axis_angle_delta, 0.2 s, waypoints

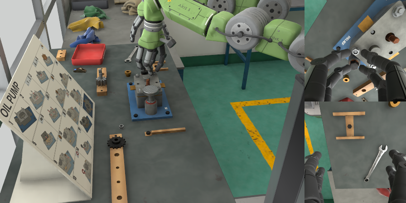R 445 -432 111, 0 0 -100, 100 1 0, 126, tips 18 -74 147, 18 74 146, -18 74 147, -18 -75 147. L 472 -175 94, 7 -7 -100, 73 69 0, 18, tips 18 18 147, 18 -16 146, -18 -16 147, -18 16 147. Base. Camera 584 834 606, -10 -84 -54, -99 12 -2

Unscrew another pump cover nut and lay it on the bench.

right position: 0.0 0.0 0.0; thumb: 0.0 0.0 -0.1; index: 0.0 0.0 0.0; middle: 0.0 0.1 0.0; ring: 0.0 0.0 0.0
left position: 0.2 0.2 0.3; rotation: 0.01 0.01 1.00 9.6; gripper: 1.6; thumb: 0.0 -0.1 0.0; index: 0.0 -0.1 0.0; middle: 0.0 0.0 0.0; ring: 0.0 0.0 0.0
base: 0.0 0.0 0.0
